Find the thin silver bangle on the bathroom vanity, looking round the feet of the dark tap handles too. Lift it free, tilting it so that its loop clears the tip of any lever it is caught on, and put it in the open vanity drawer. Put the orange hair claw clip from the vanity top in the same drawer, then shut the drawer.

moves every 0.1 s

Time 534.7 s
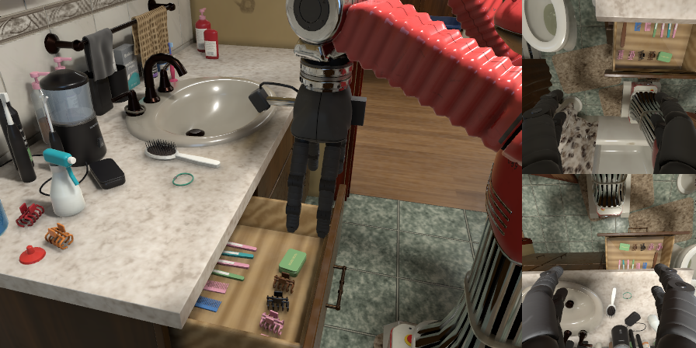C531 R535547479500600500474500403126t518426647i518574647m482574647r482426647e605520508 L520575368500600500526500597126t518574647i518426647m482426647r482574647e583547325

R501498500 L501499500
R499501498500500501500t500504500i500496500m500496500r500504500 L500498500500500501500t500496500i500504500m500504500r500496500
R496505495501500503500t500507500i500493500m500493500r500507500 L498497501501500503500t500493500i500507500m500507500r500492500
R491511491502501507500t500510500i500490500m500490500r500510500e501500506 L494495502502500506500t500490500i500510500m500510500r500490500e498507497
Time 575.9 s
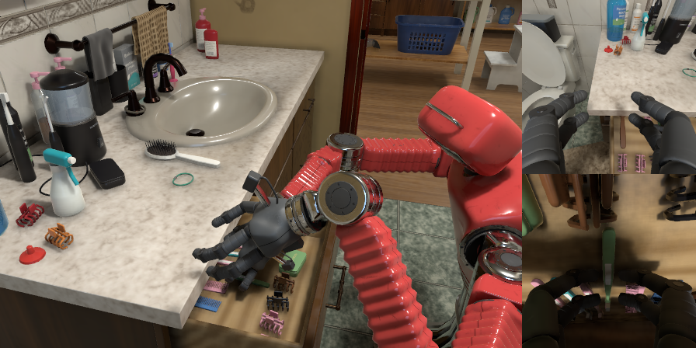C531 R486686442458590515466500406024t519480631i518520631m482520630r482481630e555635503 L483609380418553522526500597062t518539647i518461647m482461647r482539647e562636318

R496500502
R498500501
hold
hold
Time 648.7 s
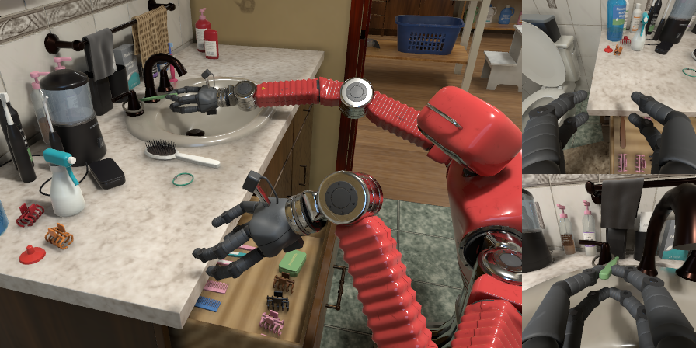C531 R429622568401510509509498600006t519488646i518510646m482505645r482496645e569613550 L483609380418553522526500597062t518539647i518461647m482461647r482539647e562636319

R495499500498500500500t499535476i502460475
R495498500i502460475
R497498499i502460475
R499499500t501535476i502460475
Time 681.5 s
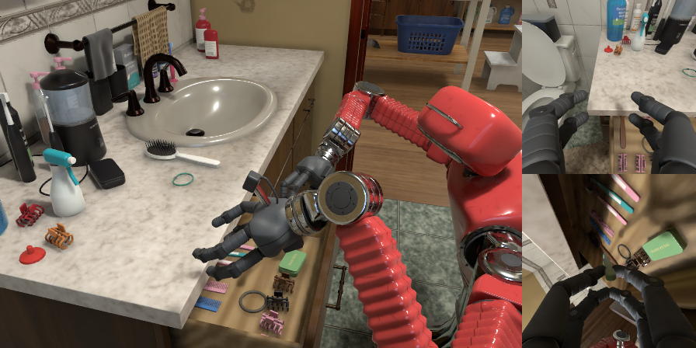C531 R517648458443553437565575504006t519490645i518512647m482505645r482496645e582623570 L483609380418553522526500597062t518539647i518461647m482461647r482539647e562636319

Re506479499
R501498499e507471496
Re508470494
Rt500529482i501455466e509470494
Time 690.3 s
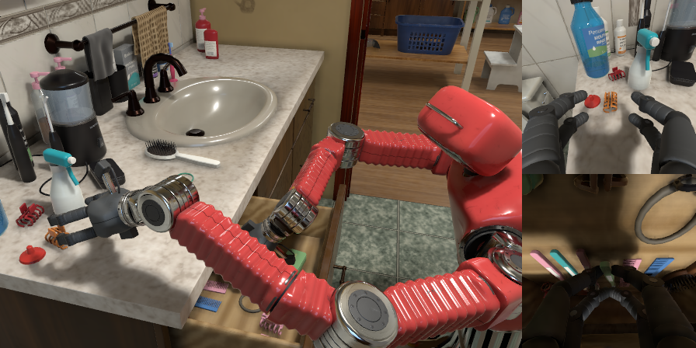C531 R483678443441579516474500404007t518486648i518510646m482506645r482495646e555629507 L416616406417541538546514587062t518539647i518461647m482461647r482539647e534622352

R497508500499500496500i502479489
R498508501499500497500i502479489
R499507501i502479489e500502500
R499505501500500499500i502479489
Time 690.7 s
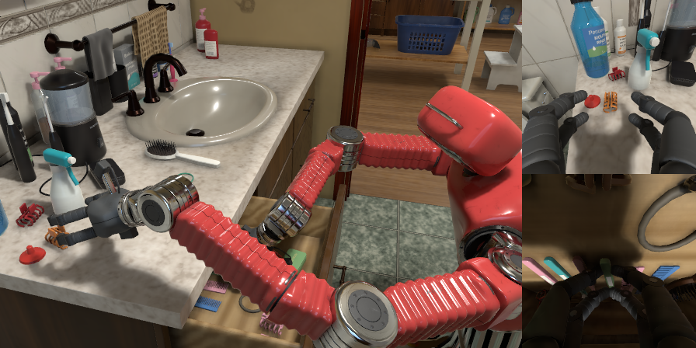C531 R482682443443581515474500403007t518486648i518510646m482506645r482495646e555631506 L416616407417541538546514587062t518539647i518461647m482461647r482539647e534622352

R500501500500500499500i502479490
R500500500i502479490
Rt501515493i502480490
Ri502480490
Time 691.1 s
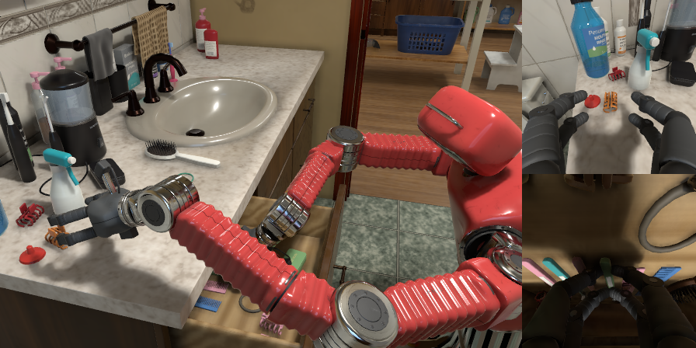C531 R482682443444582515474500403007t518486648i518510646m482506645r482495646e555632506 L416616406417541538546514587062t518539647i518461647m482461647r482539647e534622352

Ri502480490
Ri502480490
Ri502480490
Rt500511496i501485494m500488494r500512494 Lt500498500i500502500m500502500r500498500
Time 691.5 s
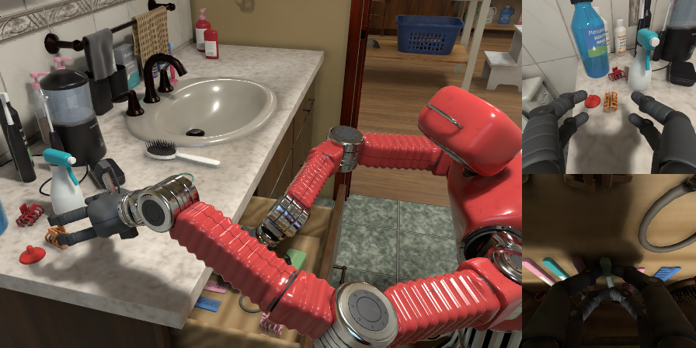C531 R482682443444582515474500403007t518486647i518510646m482506645r482495646e555632506 L416616406417541538546514587062t518539647i518461647m482461647r482539647e534622352

Rt500503499i500496499m500496499r500504499 Li500501500m500501500r500499500
Rt500499500i500501500m500501500r500499500 Lt500496499i500506499m500506499r500494499
Lt500499500i500502500m500502500r500498500
Rt500499499i500500499 Lt500499500
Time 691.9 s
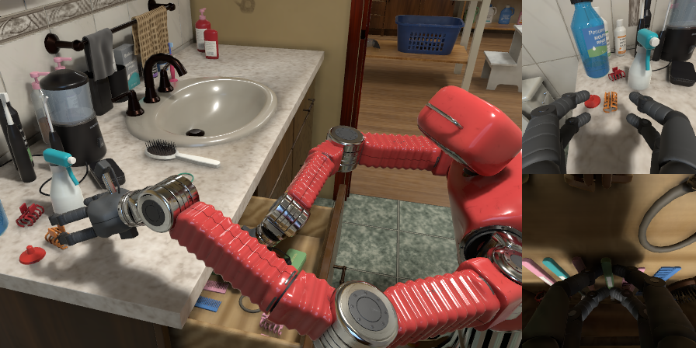C531 R482682443444582515474500403011t518485648i518512647m482508646r482493646e555632506 L416616406417541538546514587056t518536646i518464646m482464646r482535646e534622352

Ri500500499m500500499r500499499 Lt500494499i500507499m500507499r500493499
Rt500496500i500503500m500503500r500497500 Lt500498500i500502500m500502500r500498500
Rt500493500i500507500m500509500r500491500 Lt500497500i500505500m500505500r500495500
Rt500492500i500510500m500512501r500487501 Lt500501501i500498501m500498501r500502501
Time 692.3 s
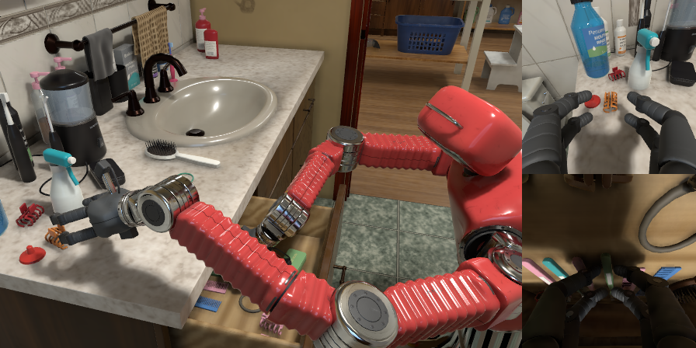C531 R482682443444582515474500403021t518480647i518516646m482513646r482488646e555632506 L416616406417541538546514587049t518533646i518468646m482468646r482532646e534622352

Rt500495499i500507500m500511500
Rt500500499m500507500r500493500 Lt500501500
Rm500503500r500496500 Li500499500m500499500
Rr500498500
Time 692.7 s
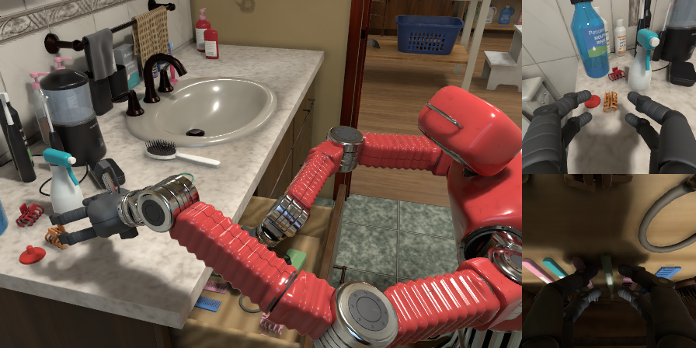C531 R482682443444582515474500403028t518478646i518521646m482521646r482479646e555632506 L416616406417541538546514587051t518534646i518466647m482466647r482534647e534622352

hold
hold
R501498500
hold
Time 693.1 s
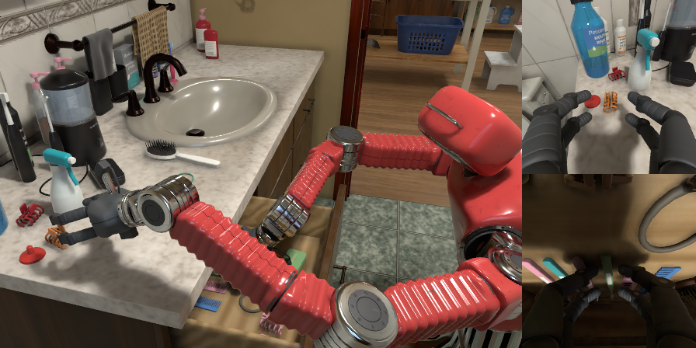C531 R482682443444582515474500403027t518478646i518521646m482521646r482479646e555632506 L416616406417541538546514587051t518534646i518466647m482466647r482534647e534622352

hold
R501497500
R502495500
R504493499
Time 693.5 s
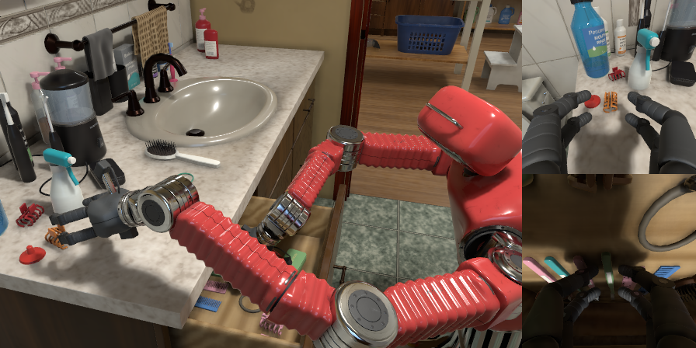C531 R482681443444582515474500403027t518478646i518521646m482521646r482479646e555631506 L416616406417541538546514587052t518534646i518466647m482466647r482534647e534622352

R506489498
R508484497 L500498500
R510482497 L499499501
R511480498 L497502503500499500500
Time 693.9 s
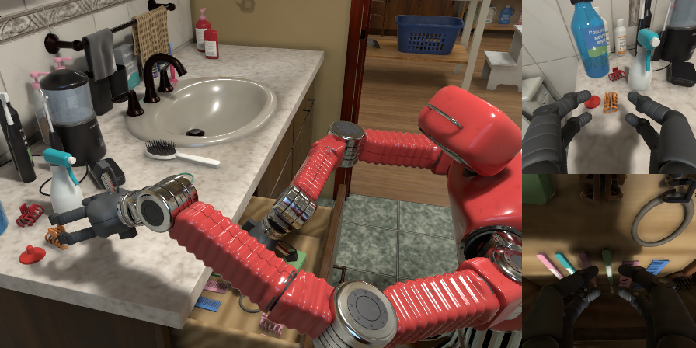C531 R486675442444582515474500403027t518478646i518521646m482521646r482479646e555628506 L416616407417541538546514588052t518534646i518466647m482466647r482534647e534622353

R512476498 L493506505
R514473497 L489509507500499500500
R516471497e503482500 L486511507500498500500
R517469498e504481502 L486512507
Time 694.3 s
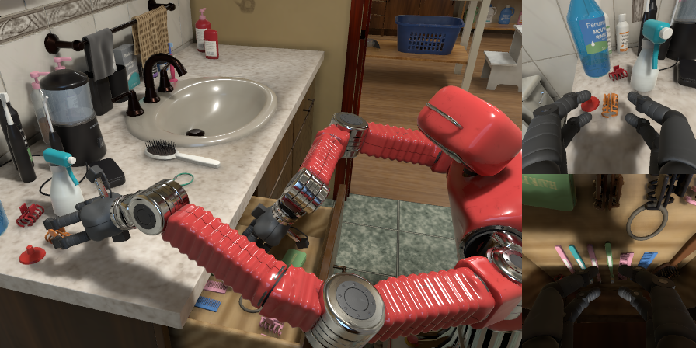C531 R492664441444582515474500403027t518478646i518521646m482521646r482479646e556622508 L410621410416541536544514589052t518534646i518466647m482466647r482534647e532624358

R519465500500498500500e505480507 L487511507
R519466504500495500500 L488509506500499500500
R519465510500491501500 L489507506
R520466516500487501500 L491506505
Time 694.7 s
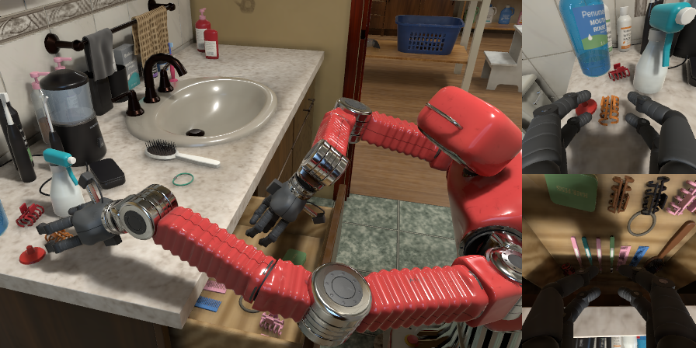C531 R500650444442581509484500401027t518478646i518521646m482521646r482479646e559614514 L405626412416541535544513589052t518534646i518466647m482466647r482534647e529625365

R521463520501484502500 L493505503
R521464521501483502500 L496501501
R520465520500484501500 L499499501
R518469519500485501500e513491534
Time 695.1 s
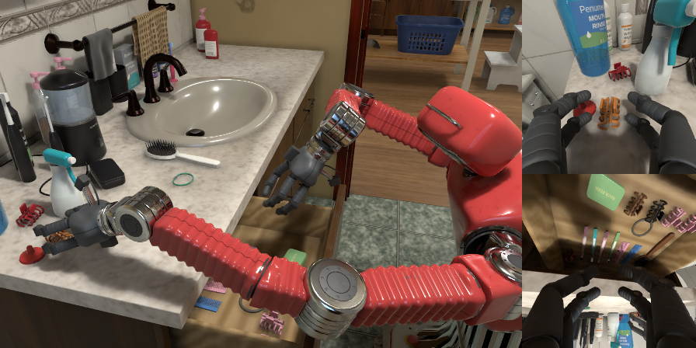C531 R508635452439579495508500400027t518478646i518521646m482521646r482479646e563610530 L403627413416541535544514589052t518534646i518466647m482466647r482534647e528626368

R513476514500489501500
R509484509500493501500
R504493504
hold
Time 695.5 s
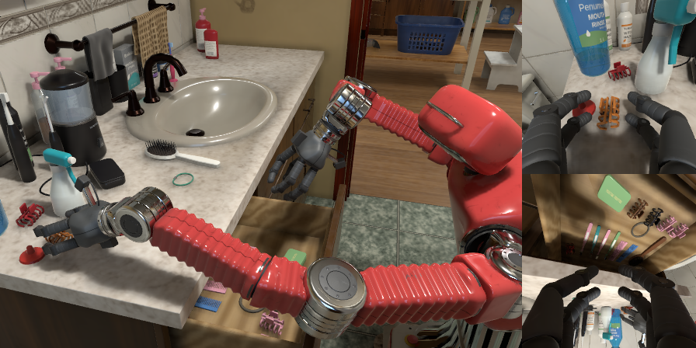C531 R511630456439579489517500401027t518478646i518521646m482521646r482479646e566608538 L403627413416541535544514589052t518534646i518466647m482466647r482534647e528625368

hold
R501498500500500500500
hold
Lm500501500r500499500
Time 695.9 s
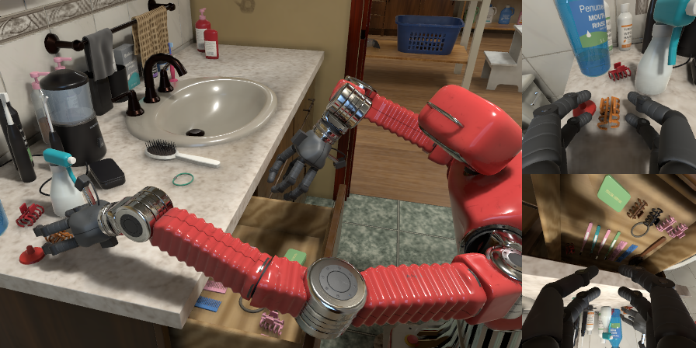C531 R511630456439579489517500402027t518478646i518521646m482521646r482479646e566608538 L403627413416541535544514589052t518534646i518466647m482466647r482534647e528625368

Lm500503501r500497501
hold
Lm500503501r500497501
Lm500503501r500497501
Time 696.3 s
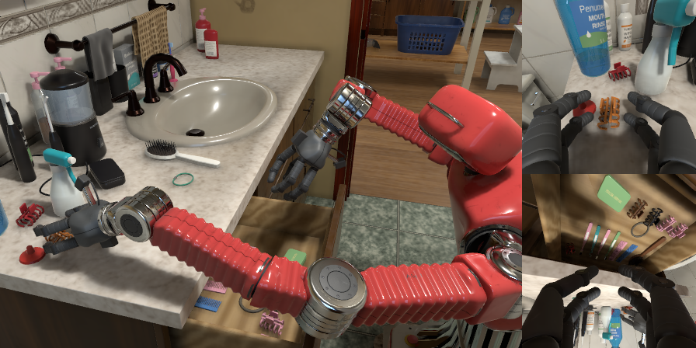C531 R511630456439579489517500401027t518478646i518521646m482521646r482479646e566608538 L403627413416541535544514589052t518534646i518466647m482469648r482531648e528625368

Lm500503501r500497501
Lm500503501r500497501
Lm500503501r500496501
Lm500504500r500496500
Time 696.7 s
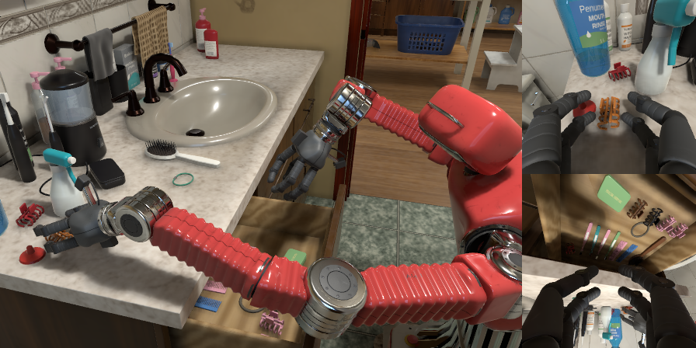C531 R511630456439579489517500401027t518478646i518521646m482521646r482479646e566608538 L403627413416541535544514589052t518534646i518466647m482472649r482528649e528625368

Lm500505500r500495500
Lm500505500r500495500
Lm500505500r500495500
Lm500505499r500494499
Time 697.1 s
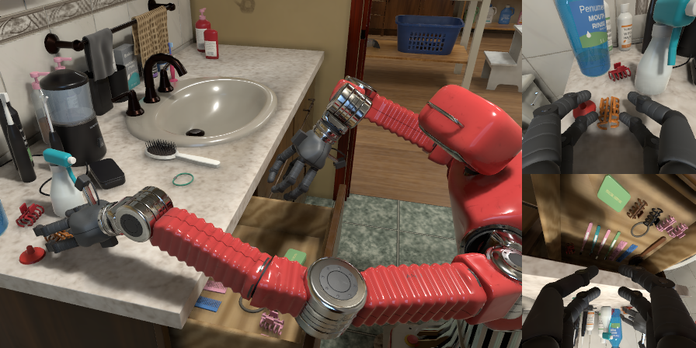C531 R511630456439579489517500401027t518478646i518521646m482521646r482479646e566608538 L403627413416541535544514589052t518534646i518466647m482476649r482524649e528625368

Lm500506499
L502497499
L504495498
L508491496
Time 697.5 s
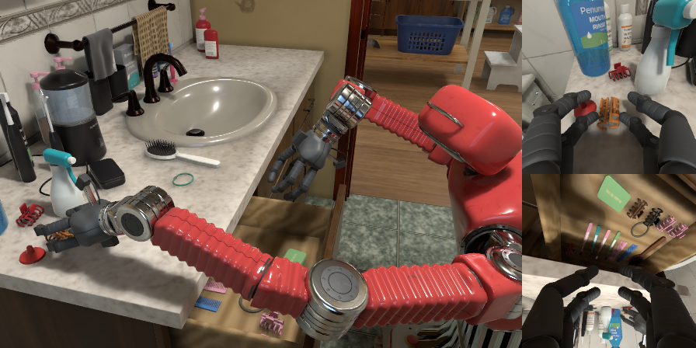C531 R511630456439579489517500401027t518478646i518521646m482521646r482479646e566608538 L404626412416541535544514589051t518534646i518466647m482476649r482523649e528625367

L512487495
L516482493
L518478492
L520475492
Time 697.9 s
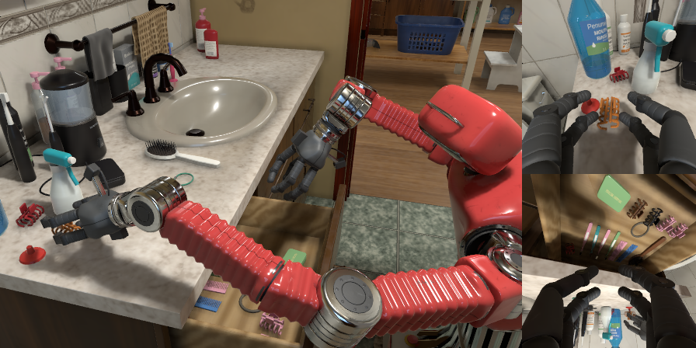C531 R511630456439579489517500401027t518478646i518521646m482521646r482479646e566608538 L411618409416541535543514589051t518534646i518466647m482476649r482523649e531623360

L520475492
L516479493
L511484495
L507490498
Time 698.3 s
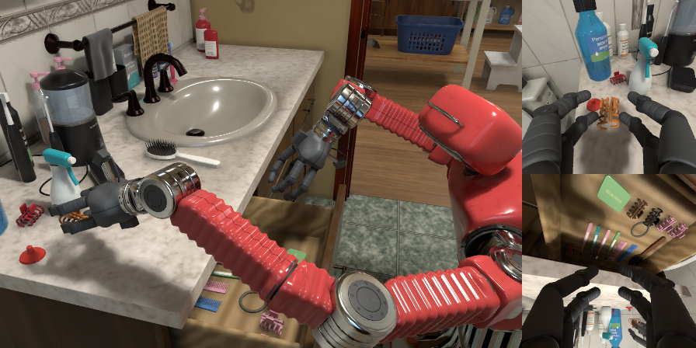C531 R511630456439579489517500401027t518478646i518521646m482521646r482479646e566608538 L417611407416541535543514589052t518534646i518466647m482476649r482523649e534620354

hold
hold
hold
hold
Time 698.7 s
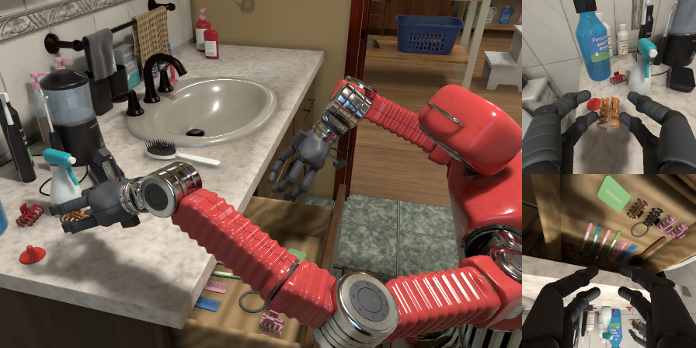C531 R511630456439579489517500401027t518478646i518521646m482521646r482479646e566608538 L417611407416541535544514589052t518534646i518466647m482476649r482523649e535619354

R502498500 L502497500
R506499500500500499500 L505495500
R512500501501500497500 L510491500499501499500
R521501501501501495500 L517487503499501497500
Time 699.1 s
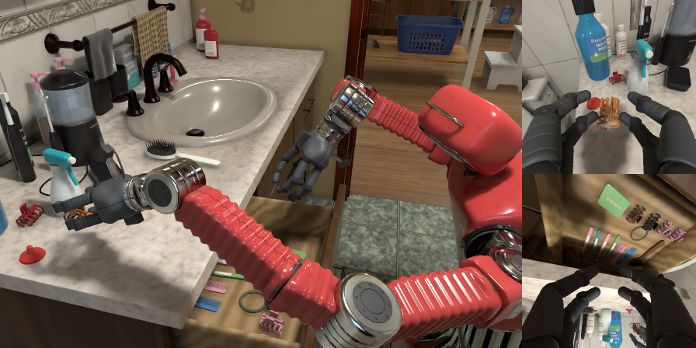C531 R514630456441580490517500401027t518478646i518521646m482521646r482479646e566607538 L419609407416542535544514589052t518534646i518466647m482476649r482523649e535619353

R529503502501502493500 L524485508499502496500
R539504503501502491500 L533484513499502495500
R546505503501502489500 L539485517498503494500
R552506503502502488500e508487504 L543487523498503493500e508486495
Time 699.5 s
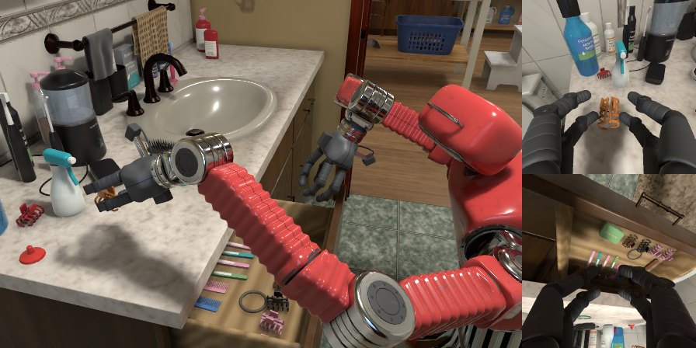C531 R532633457453588493514499401027t518478646i518521646m482521646r482479646e567606539 L434603414421549537548512587052t518534646i518466647m482476649r482523649e538615350

R552507503502502487500e512480504 L543490528498503493500
R554508503502503486500e509485503 L545493531498503493500
R551508504502503487500e504494503 L544494532498503493500
R545513503501502488500e501500502 L544495532497503493500
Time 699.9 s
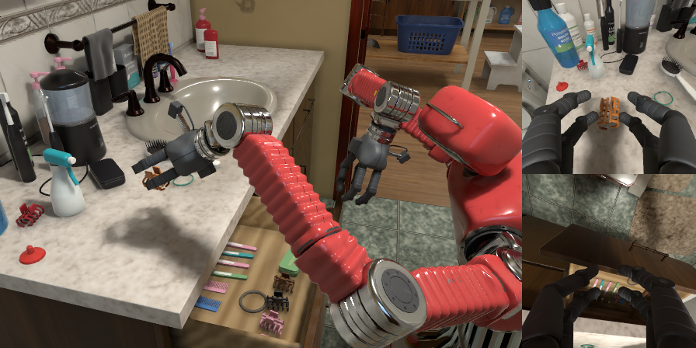C531 R552637459467594497510500401027t518478646i518521646m482521646r482479646e571600541 L451601425427557538552510585052t518534646i518466647m482476649r482523649e540609350

R537519503501501490500 L543495533497504492500
R528525502501501493500 L543494532498504493500
R519530500501501495500 L544495532498503493500
R510536500 L544495533498503493500
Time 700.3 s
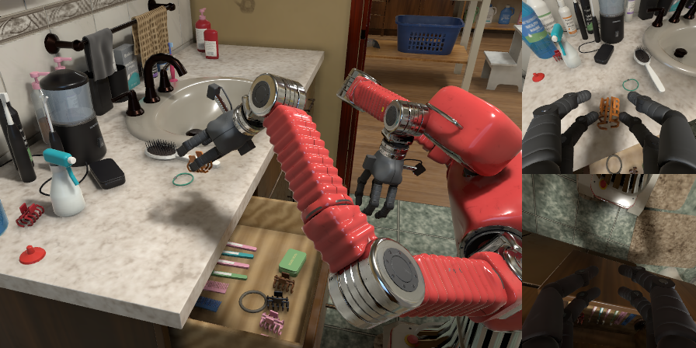C531 R565650460478598499509501400027t518478646i518521646m482521646r482479646e569604541 L472600442437566540558507581052t518534646i518466647m482476649r482523649e541604354

R503537501500500498500 L544495533498503492500
R501533500 L544498532498503492500
R500527500 L543501532498503493500e501486517
R500518500 L542505530498503493500e501487517
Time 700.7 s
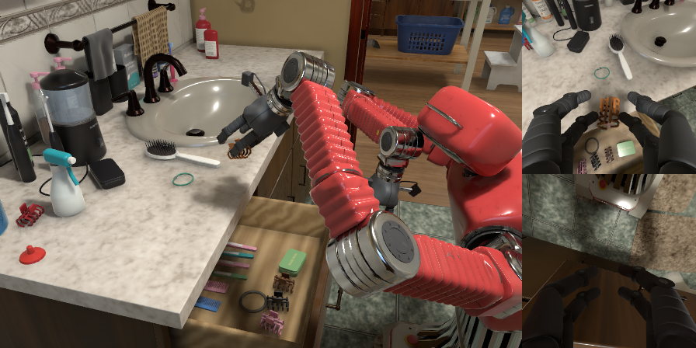C531 R565664460479598499509500400027t518478646i518521646m482521646r482479646e566612542 L491600456446574540562502579052t518534646i518466647m482476649r482523649e540598362

R500511500 L540510529498503493500
R501505500 L535518526498503494500
L531526523498503495500
L523532517499502496500
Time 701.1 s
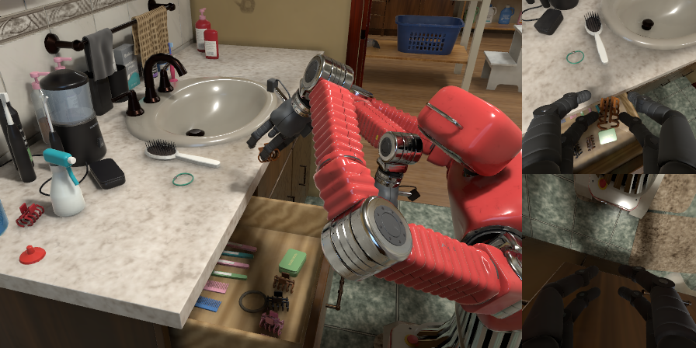C531 R565666461479598499509500400027t518478646i518521646m482521646r482479646e565614542 L505610467454579540565500576052t518534646i518466647m482476649r482523649e539596368

L516538512500502497500
L510546506500501498500e492517495
L505550502e493518492
L501553500e492521493
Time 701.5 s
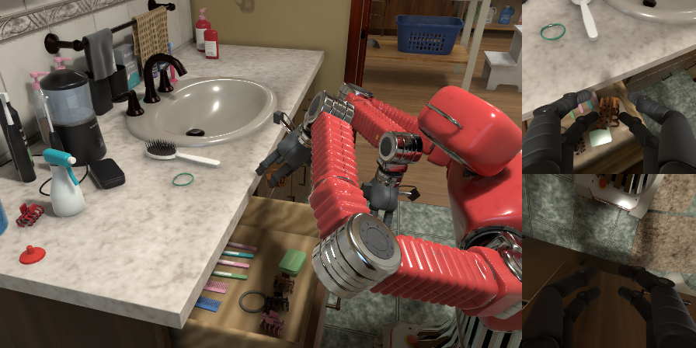C531 R565666461479598498509500400027t518478646i518521646m482521646r482479646e565614542 L509628469456580540565498576052t518534646i518466647m482476649r482523649e536602367

L500551501e491524493
L499550501e492522497
L498547502
L497542503
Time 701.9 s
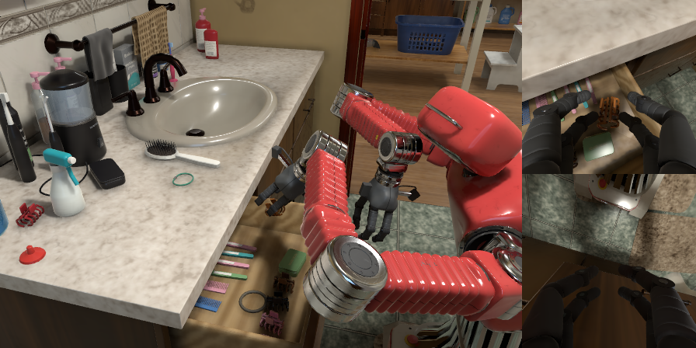C531 R565666461479598498509500400027t518478646i518521646m482521646r482479646e565614542 L508653470456580540565498576052t518534646i518466647m482476649r482523649e532612365

L496541503
L495535503
L495530504
L495526504e496511505
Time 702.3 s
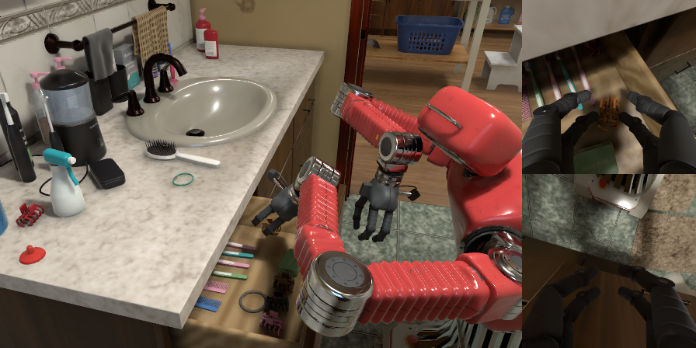C531 R565666460479598499509500400027t518478646i518521646m482521646r482479646e565614542 L505668472456580540565498576052t518534646i518466647m482476649r482523649e529621366

L496522503
L498516502
L499514500
L501512499
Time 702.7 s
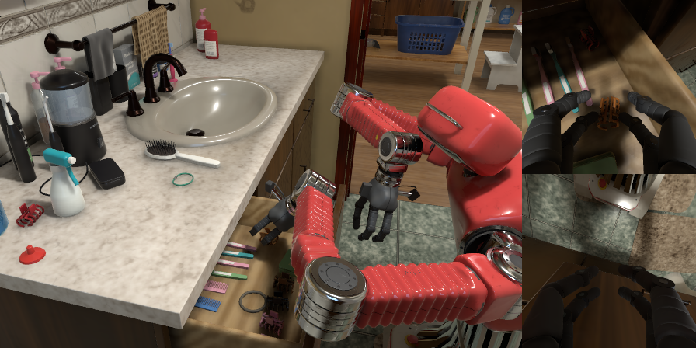C531 R565666461479598499509500400027t518478646i518521646m482521646r482479646e565614542 L504676472456580540565498576052t518534646i518466647m482476649r482523649e528624367

L502509498
L502506498
L503504498
L503503499
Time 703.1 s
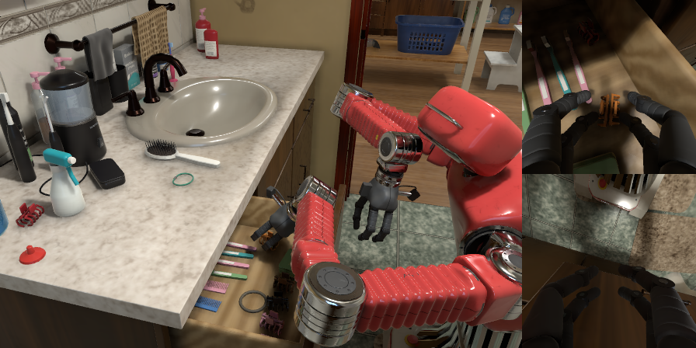C531 R565666460479598499509500400027t518478646i518521646m482521646r482479646e565614542 L505679472456580540565498576052t518534646i518466647m482477649r482523649e528626366

hold
L500499499
hold
hold
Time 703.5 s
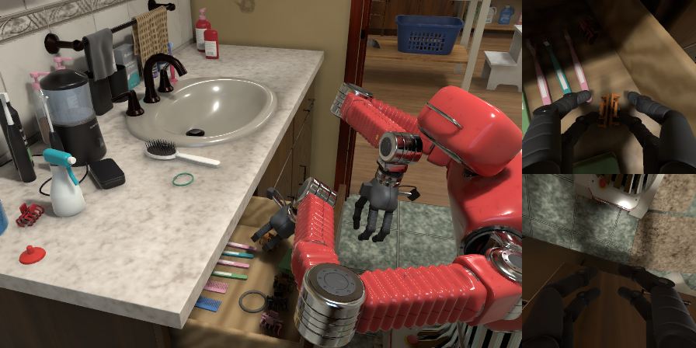C531 R565666460479598499509500400027t518478646i518521646m482521646r482479646e565614542 L505680472456580540565498576052t518534646i518466647m482477649r482523649e528627366

L501499500
Lm500504499r500496499
L501498500m500501500r500499500
Lm500499500r500501500
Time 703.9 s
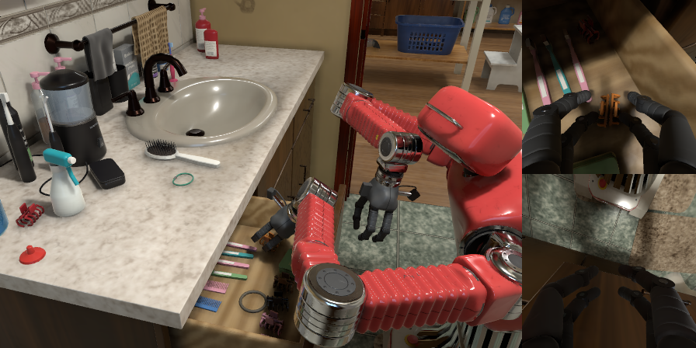C531 R565666461479598499509500400027t518478646i518521646m482521646r482479646e565614542 L505680472456580540565498576052t518534646i518466647m482476649r482524650e528627366

Lt500501500i500499500
Lt500502500i500498500m500499500r500501500
Lt500502500m500499500r500501500
Lt500504500i500496500m500497500r500503500
